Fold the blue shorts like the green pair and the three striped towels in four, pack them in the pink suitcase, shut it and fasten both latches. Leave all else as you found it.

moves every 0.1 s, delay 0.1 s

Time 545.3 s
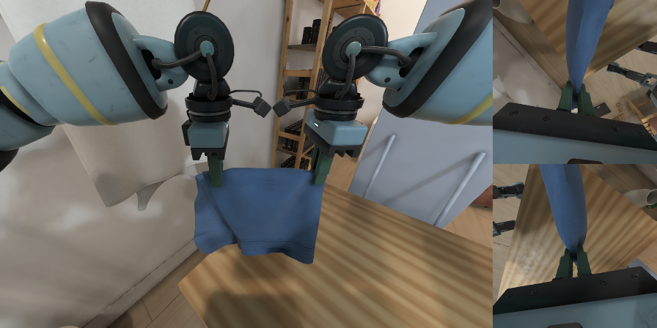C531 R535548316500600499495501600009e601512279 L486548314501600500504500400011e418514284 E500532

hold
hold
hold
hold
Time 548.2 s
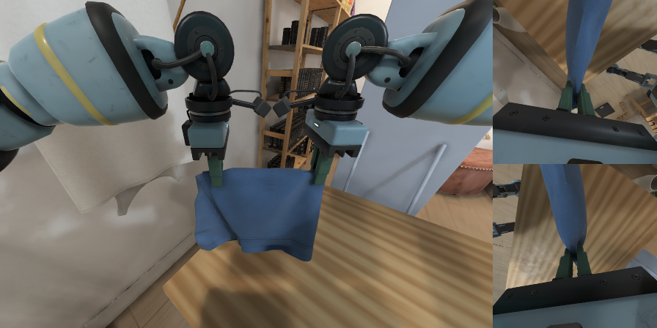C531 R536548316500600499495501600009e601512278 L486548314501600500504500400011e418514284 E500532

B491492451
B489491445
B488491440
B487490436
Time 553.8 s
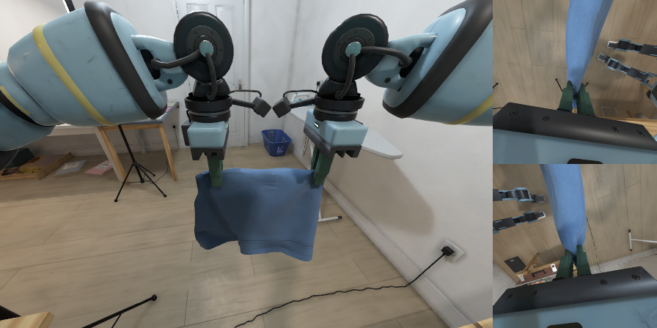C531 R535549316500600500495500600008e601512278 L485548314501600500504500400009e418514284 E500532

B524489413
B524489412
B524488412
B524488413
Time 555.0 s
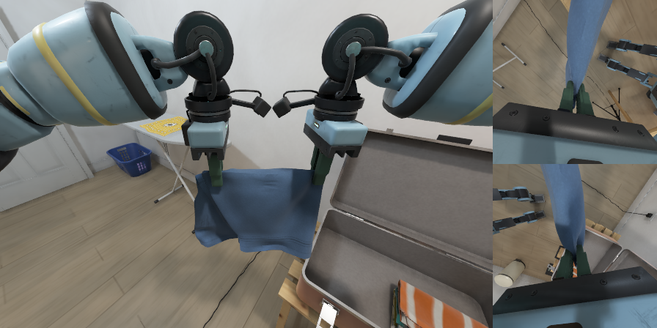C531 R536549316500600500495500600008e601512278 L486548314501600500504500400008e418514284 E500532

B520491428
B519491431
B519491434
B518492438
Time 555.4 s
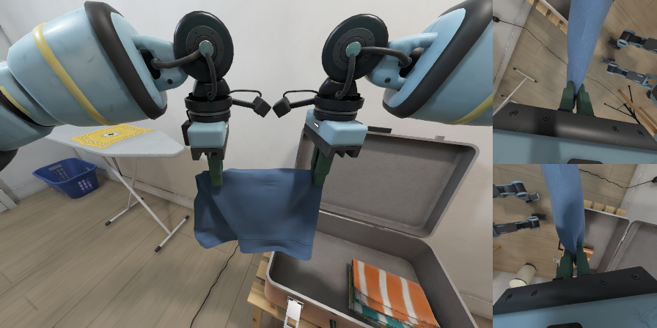C531 R535549316500600500495500600008e601512279 L485548314501600500504500400008e418514284 E500532

B516493442
B515494446
B514494450
B513495454
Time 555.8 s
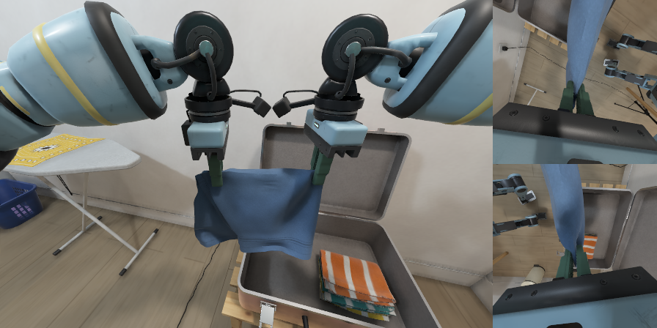C531 R535548316500600500495500600008e601512279 L485548314501600500505500400008e418514284 E500532

B511495459
B510496464
B509496470
B508497474
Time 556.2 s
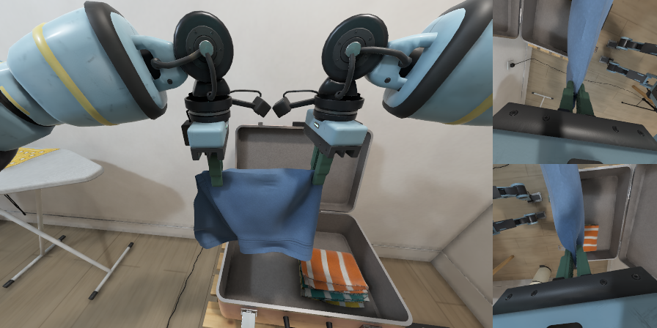C531 R535548316500600500495500600008e601512279 L485548314501600500505500400008e417514284 E500532

B506498479
B504499484
B503499490
hold
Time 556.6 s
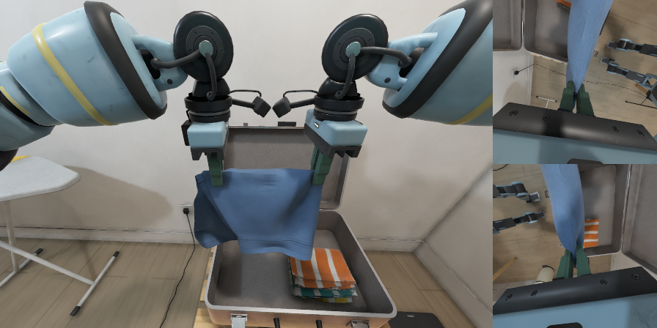C531 R535549316500600500495500600008e601512279 L485548314501600500505500400008e417514284 E500532

hold
hold
hold
hold
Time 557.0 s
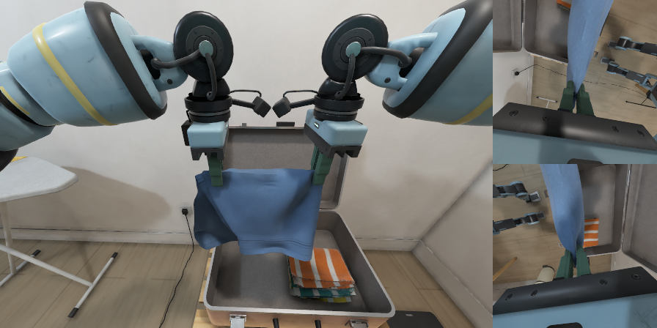C531 R535548316500600500495500600008e601512279 L485548314501600500505500400008e418514284 E500532

hold
R500500500500500500500 L500500500500500500500
hold
hold
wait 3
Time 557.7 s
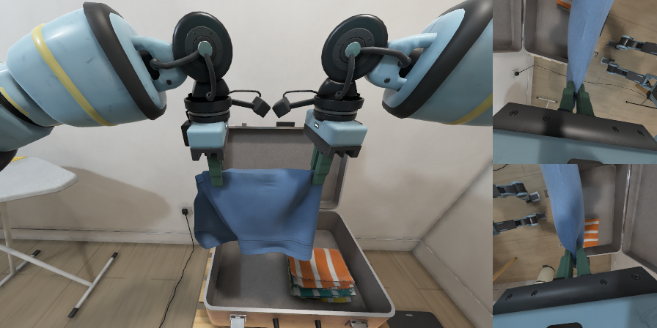C531 R535549316500600500495500600008e601512279 L485548314501600501505500400008e417515284 E500532

hold
R505496501500503500500 L505496505500503501500
R510492502500505500500 L509492510500505501500e514490499
R512490503500506500500 L512491512500506501500e517487498
R511491503500505500500 L511491512500505500500e516491499
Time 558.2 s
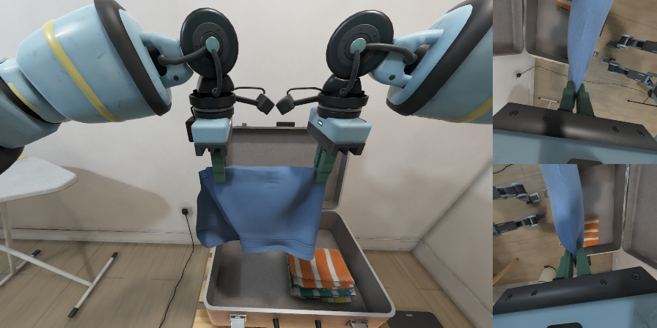C531 R537547316500600500498500600008e602512278 L487547316501600500501500400008e420513284 E500532

R506495502 L507495507500503500500e511496500
hold
R500499500501501499500
hold
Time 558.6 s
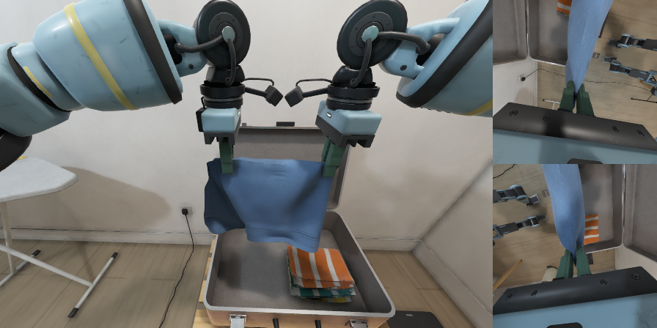C531 R540545317500600499503501600008e603511277 L490544319501600501496501400008e425510284 E500532

hold
hold
R500500500
R500503500e500508503 L500503500e501507502
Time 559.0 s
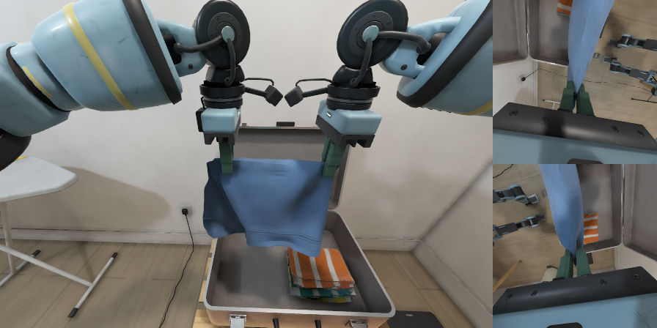C531 R540545317500600500503500600008e603511277 L490544319501600501496501400008e425510284 E500532

R500509500499500500500e500518507 L500509500e501515505
R500515501e500525508 L500515501499501501500e501521506
R500518501e500528508 L500518501e501524506
R500522500e500531508 L500523500e499528507
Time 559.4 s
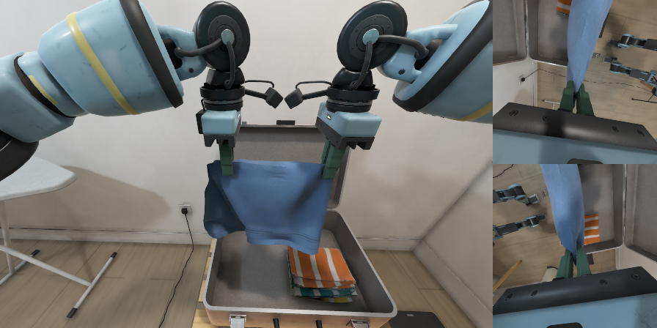C531 R540546316500600499503501600008e604517279 L490546318501600500496500400008e425515286 E500531

R500522500e501529507 L500523500e498527506
R500521500e500526506 L500521500e499524505
R500519500e500524505 L500519500e500522504
R499519500e500525506 L500519500e500523504
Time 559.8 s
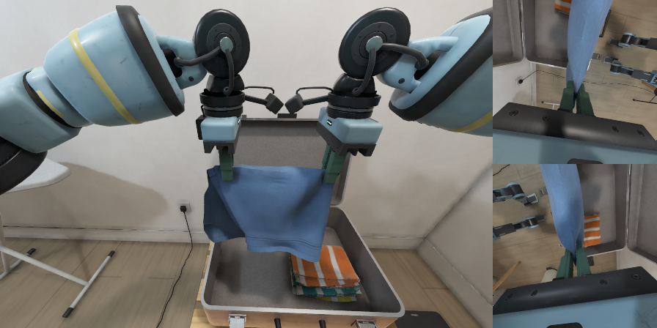C531 R540547314500600499503501600008e604521279 L490547316501600500496500400008e424518286 E500532

R500518500e499524505 L500518500e500522504
R500519500e500525506 L500519500e500523504
R500520500e500526506 L500521500e500525505
R499521500e500527506 L500522500e500526506
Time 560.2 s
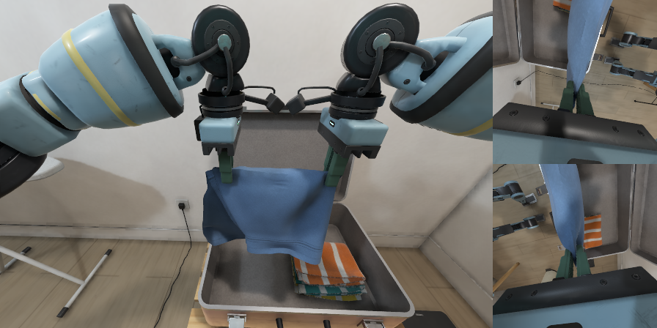C531 R540547312500600499503501600008e604523279 L490547314501600500496500400008e424519286 E500532

R500520500e500525506 L500520500e500524505
R500519500e500524506 L500519500e500523505
R500517500e500521505 L500517500e499520504
R500518500e500522505 L500518500e500521505
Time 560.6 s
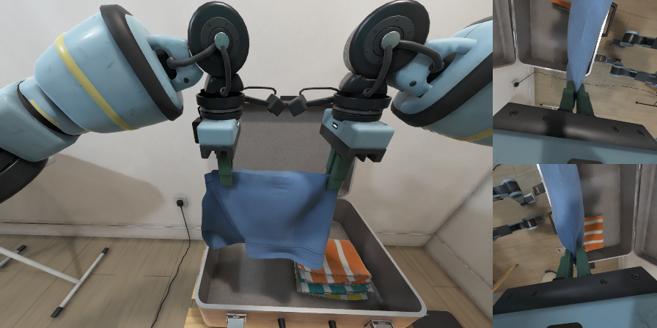C531 R540547310500600499503501600008e604525279 L490547312501600500496500400008e423521285 E500532

R500519500e500523506 L500519500e500522505
R500518500e500522506 L500518500499500500500e500522505
R500520500e500523506 L500520500e500525506
R500521500e501523506 L500522500e500527507
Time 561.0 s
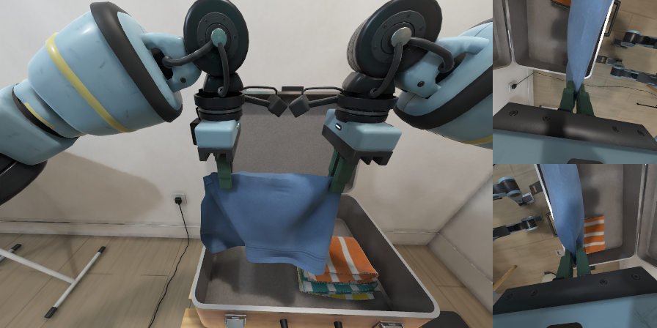C531 R540546307500600499503501600008e605526278 L490546309501600499496500400008e423521285 E500532

R500522500e501522505 L500522500e500527507
R500520500e501520505 L500519499e500525507
R500519499e501520505 L500519499e501525507
R500517499e501518504 L500517499e501524507
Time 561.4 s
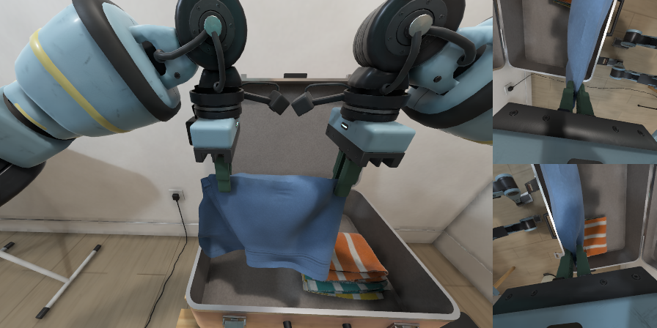C531 R540545303500600499503501600008e605525277 L490544305501600499496499400008e423522284 E500532

R500516499e501518504 L500517500e501523507
R500514499e501517505 L500514499501500501500e502522507
R500510499e500514504 L500510499e503519506
R500504499501500500500 Le502510503
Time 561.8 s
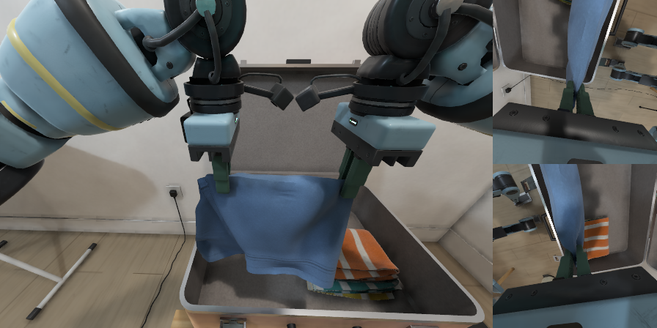C531 R541541299500600499503501600008e606521275 L490541301501600500496500400008e424521283 E500532

R500500499 L500500499500500500500
hold
hold
R500501501
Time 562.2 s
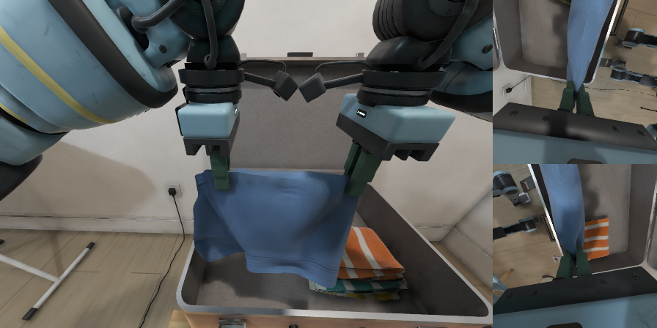C531 R541539298500600500503500600008e606520274 L491539300501600501496501400008e424520283 E500532

hold
hold
R499511500e504501498 L499512500e493501499
R498523500e508501495 L499523500e488503498
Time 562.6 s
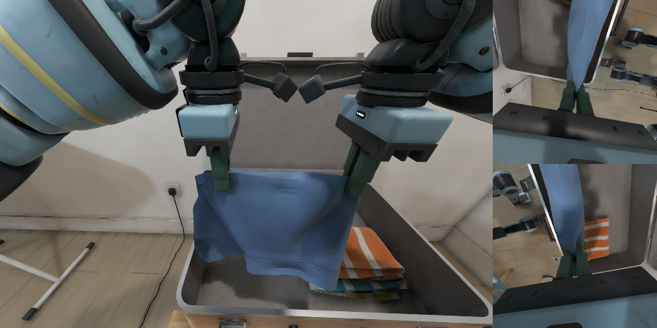C531 R541540298500600500503500600008e606520274 L491539300501600501496501400008e424520283 E500532

R498528500e509500494 L499528500e489501498
R498527500e508501495 L499527500e489499497
R498524500498500500500e504505499 L498525500498500501500e492499498
R498521500496500500500e501508502 L497521501496500501500e493499498
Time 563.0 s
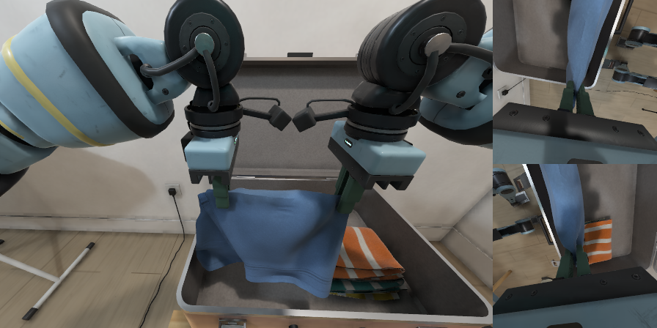C531 R540551298500600500503500600008e609520273 L490550300501600500496501400008e420520282 E500532

R498520500495500500500 L497520501495500501500e496504500
R497518500496500501500 L498519500495500500500
R497518499496500501500 L498519500495500500500
R498519499495500500500 L498520500495500501500
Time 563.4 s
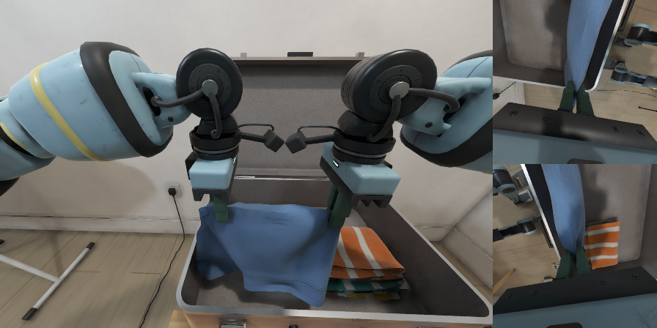C531 R539560298500600493503507600008e609525274 L489560300501600493496493400008e417523282 E500532

R498520500494500500500 L498520500494500501500
R499520500494500500500 L499520500493500501500
R499520500494500500500 L500520500493501501500
R500519500493500500500 L500520500493501501500
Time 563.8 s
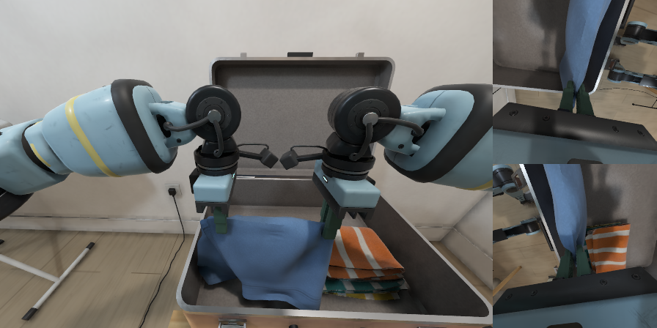C531 R538568298500599485503515599008e608529275 L488567300501599486496486401008e417527283 E500532

R500517502494500500500 L500518502493500501500
R500515504495500500500 L500515503494500501500
R500514504495500500500 L500514504495500501500
R500514506496500500500 L501515505496500501500
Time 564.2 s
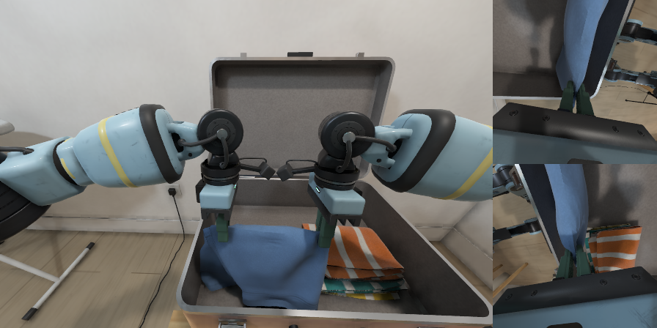C531 R538576299499597475503525597008e606535277 L488576301501597476496476403008e419534284 E500532

R501513511497500500500e495504503 L501514511497500501500
R501512518498500500500 L501513517498501501500
R501512521498500500500 L501512521498501501500
R501513521 L502513521498500501500
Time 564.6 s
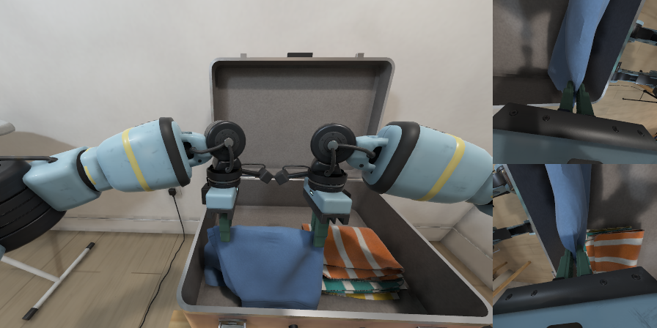C531 R538581304499596471503529596008e604537278 L489581306500596472496472404008e422537285 E500532

R501512521499500500500 L502512521
R501512521 L501512520499500501500
R500514520 L501514520
R501515520501500499500 L501516520501501501500
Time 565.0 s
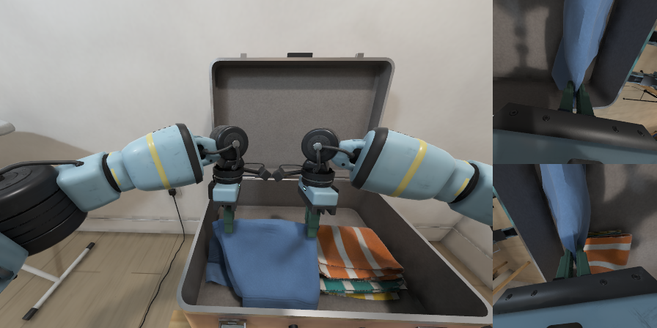C531 R539588314499595469503531595008e599541281 L489587316500595470496470405008e429540287 E500532

R501515519503500499500 L501516520502501501500
R500515519 L502516519503500501500
R500516520503499500500 L502516520503500501500
R500516520503499500500 L501516519502500501500
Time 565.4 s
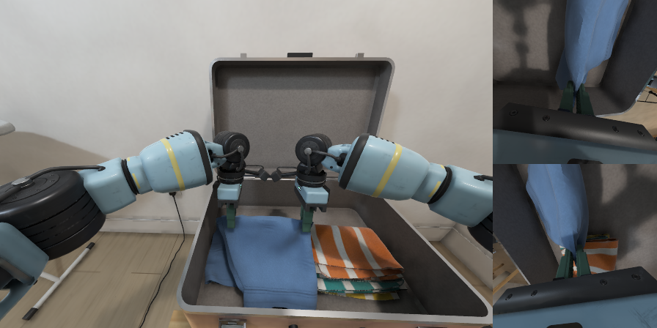C531 R539594321499596471504529596008e595543283 L489593324500596472496472404008e433542287 E500532

R500516520503499499500 L501516520502500501500
R500516519503500499500 L501516519503500501500
R500517518504499500500 L502517517503500501500
R501517517505499499500 L502518516504501501500
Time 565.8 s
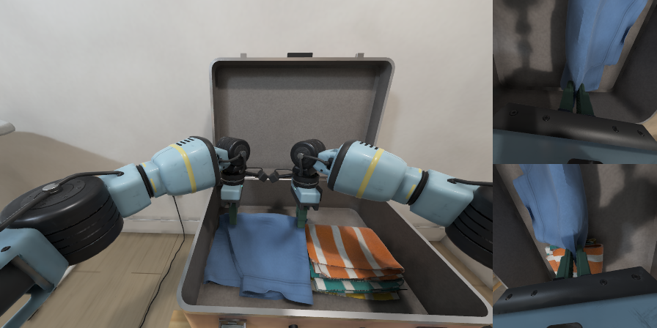C531 R539602331499597475504525597008e589547285 L490601333501597477496477403008e441546287 E500532

R500517516506499499500 L501518516504501501500
R500518515506500499500 L501518515505500501500
R499518515505499500500 L501518515505500501500
R499517515506499500500 L502517515504500501500
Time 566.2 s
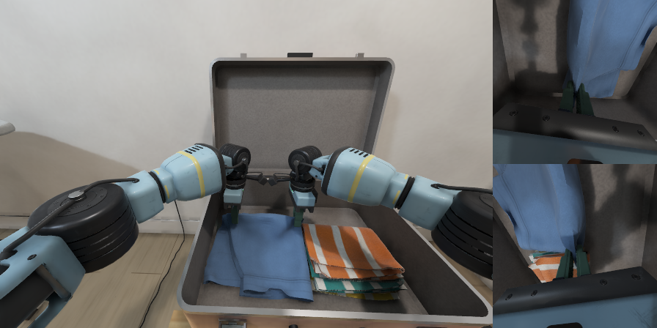C531 R540608337499598481504519598008e587549285 L490608339501598482496483402008e445548287 E500532

R500516512506499499500 L502516512504500500500
R500515509506499499500 L501516508505500501500
R499514508506499499500 L500515507505500501500
R499513507505500499500 L501513506504500501500
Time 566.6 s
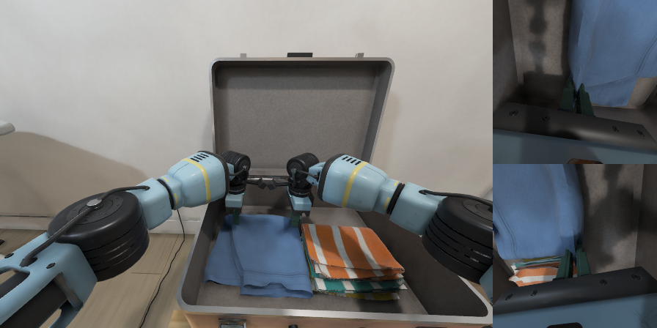C531 R540616342499599488504512599008e585552285 L491615344501599490496490401008e449552286 E500532

R499507504 L501508504
R499502502 L501503501
hold
L500500499500500501500
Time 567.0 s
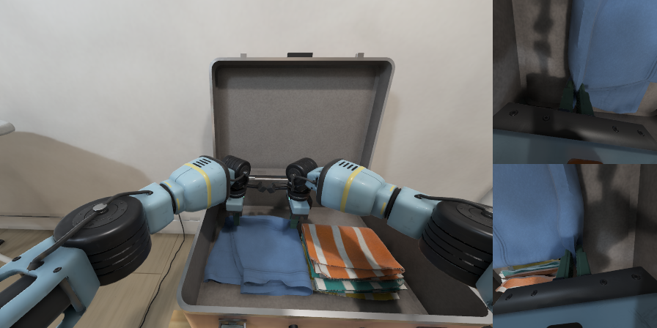C531 R540619344500600492504508600008e584554285 L491619347501600493496493400008e450553286 E500532

hold
hold
R499499500501500500500
hold
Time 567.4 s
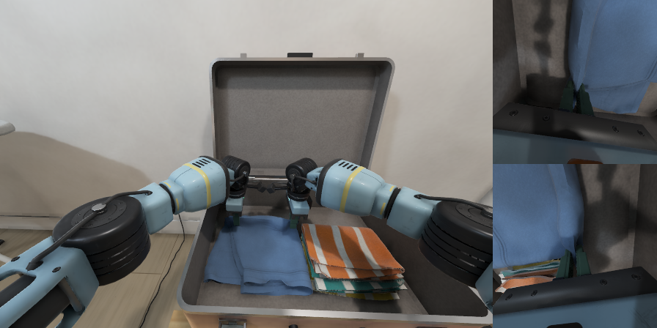C531 R540620344500600492504508600008e584554285 L491619346501600493496494400008e449553286 E500532

hold
hold
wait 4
R499500503504499499528 L501502503502500501528
R499501507506499499500 L501503506506500500500
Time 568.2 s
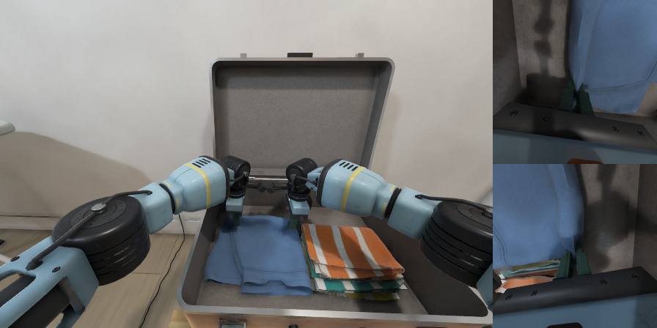C531 R540620344500600493504507600008e585554285 L491619347501600494496494400010e449553286 E500532

R499500507507499499500 L500501507507499500500
R499499507508499499500 L500499507507499501500
R500498508509499499500 L500497508508500501500
R500497510510499499500 L500497510508500501500
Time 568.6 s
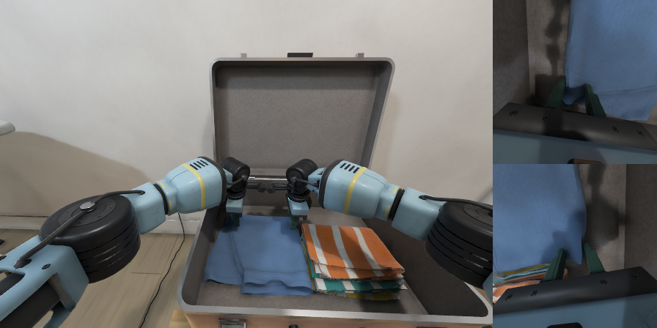C531 R540620348500600504504496600036e587553285 L491619350502600507496507400036e443553286 E500532

R501496511511500499500 L501497511508499500500
R500497511510499499500 L501498511509499500500
R500497511510499499500 L500498511509499501500
R500495509510499499500 L500495508508499501500
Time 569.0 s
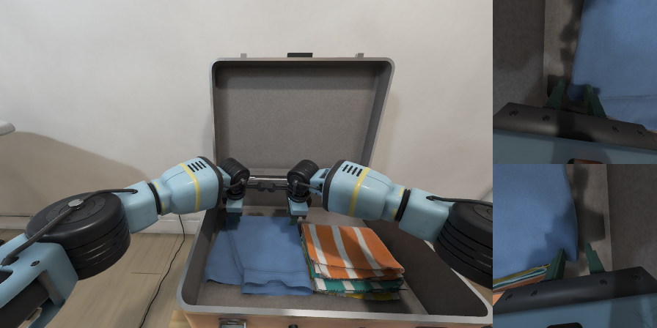C531 R540618352501598518504482598036e590553284 L491618355503598520496520402036e440552287 E500532

R499484500 L500485500
R499474491501499500500 L499475491500499501500
R499468486 L498469486498499501500
R499467485499500500500 L498469485497499501500e490478501
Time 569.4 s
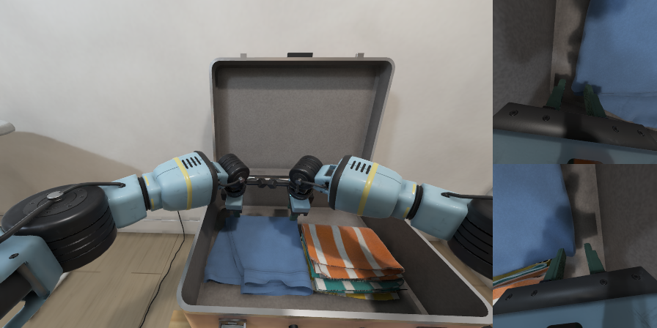C531 R540611351501598522503478598036e593550283 L491610353503597524496524403036e436548287 E500532

R499468485499500500500 L497469485497499501500
R499468486498499500500 L497469485497499502500
R500468486 L498470485497499502500
R499468486498500500500 L499469485497499501500
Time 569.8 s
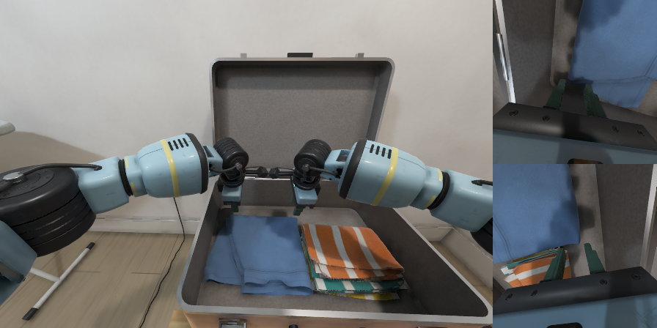C531 R540597345501598520503480598036e597543282 L491597347503598522496522402036e430540287 E500532

R499469486 L497470485497499501500
R499471487498500500500 L498471486497500502500
R500481492 L499482491
R500493497 L500493496
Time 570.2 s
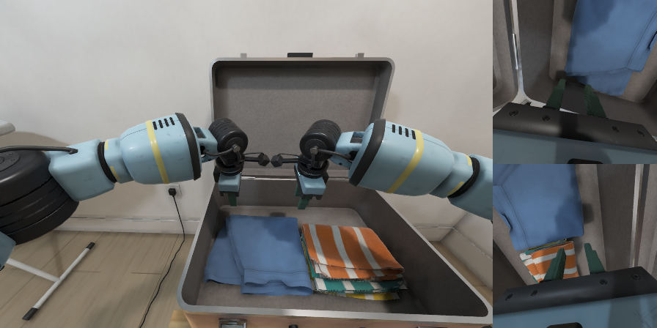C531 R540585339501599517503483598036e600537281 L490584341503598519496519402036e427533286 E500532

hold
hold
hold
R499497500 L500497500
R499491500e498494499 L500492500e503494498
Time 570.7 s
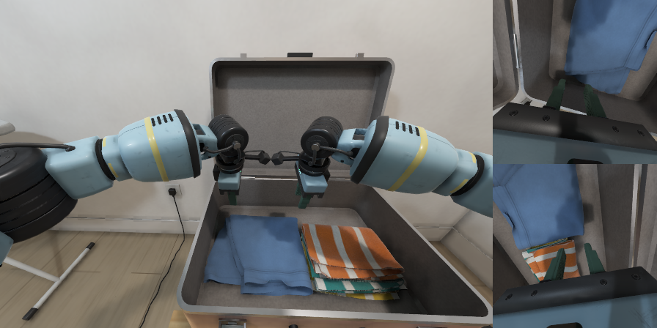C531 R540584339500599517503483599036e600536281 L490584341502598518496518402036e427532286 E500532

R500485500501500499500e497489497 L500486500e504489496
R500480500e497484496 L500481499e505484495
R500478499e496483496 L500478500e505483495
R500476500e496482496 L500476500e506481495
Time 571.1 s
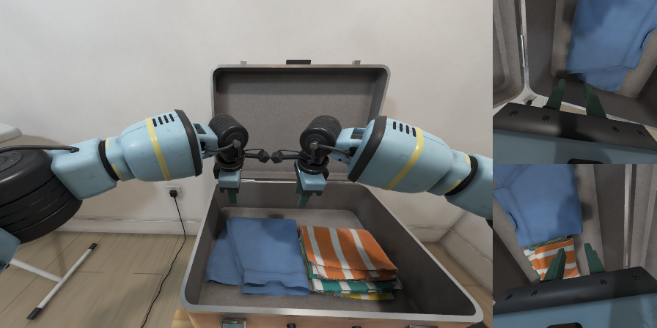C531 R540584341501598517504483598036e599538282 L490583343503598519496519402036e428533287 E500532

R500478500e496482496 L500478500500499501500e506480495
R500480500e496482496 L500481500e506481495
R500482500e496482496 L500483500e506482495
R499481500501499500500e497481496 L500481500e506481495
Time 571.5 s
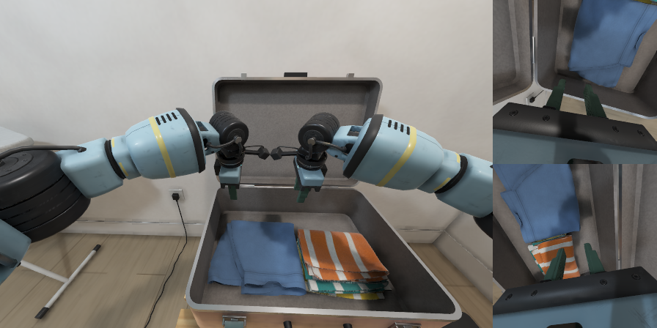C531 R540583344501599517504483598036e597539283 L490583346502598519496519402036e430534288 E500532

R499481500e497481496 L500481500e506481495
R500481500e496481496 L500481500e506481495
R500479501e496479496 L500480501e506479495
R500481500e496480497 L500482500e506480496
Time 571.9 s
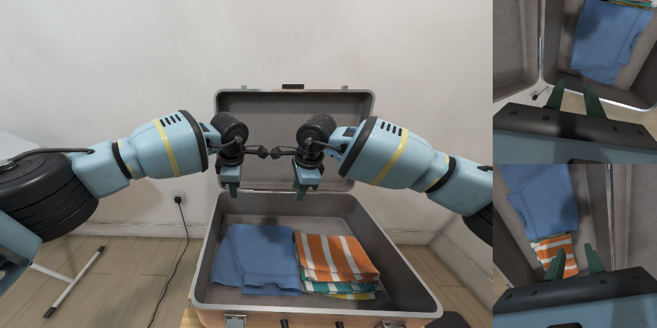C531 R539585348500598518503483598036e595540285 L490584350503598519496519402036e432535289 E500532

R500483500e497483497 L500483500e505483496
R500484500e497484497 L500485500e505484496
R500481500e496481497 L500482500e506481496
R499479500e496479497 L500480500e506479496
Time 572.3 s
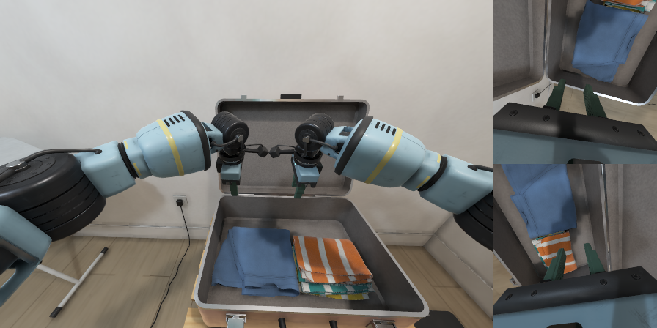C531 R539586350500598517503483598036e594542286 L490585352502598519496519402036e433537290 E500532

R499478501e496479498 L500478500e506479496
R500483500e497482498 L500483500e506483497
R500483500e497482498 L500483500e506483497
R500481500e496481498 L500482500e506481497
